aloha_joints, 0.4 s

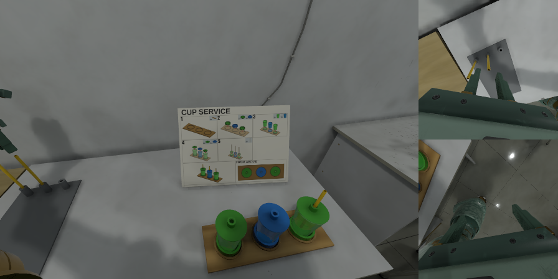R joints 65 83 -33 141 154 -136 111, 324 -336 236, 0 -1 -100, -4 -100 1, 102. L joints 108 103 -81 63 130 -129 10, 247 755 221, 2 -2 -100, 8 -100 2, 34. Torso joints 246. Base. Head 27 37. Camera 183 40 539, 71 36 -60, 46 -89 0
[1.879, 1.800, -1.405, 1.103, 2.262, -2.253, 0.178, 0.31, 1.137, 1.447, -0.572, 2.456, 2.690, -2.374, 1.939, 0.93, 0.246, 0.000, 0.000, 0.000, 0.473, 0.648]

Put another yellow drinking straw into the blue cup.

[1.878, 1.805, -1.427, 1.113, 2.245, -2.215, 0.161, 0.31, 1.137, 1.447, -0.572, 2.456, 2.690, -2.375, 1.940, 0.93, 0.246, 0.000, 0.000, 0.000, 0.473, 0.648]
